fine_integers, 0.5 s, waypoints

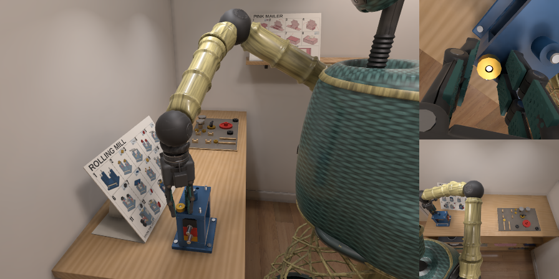R 410 383 167, 0 0 -100, -63 -78 0, 33. Base. Camera 43 771 624, 51 -74 -44, -83 -56 -1
41046,38329,16683,29634,-10413,-7,3342,0,0,0

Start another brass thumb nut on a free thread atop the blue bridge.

41043,38257,18159,29598,-10513,-9,3342,0,0,-1
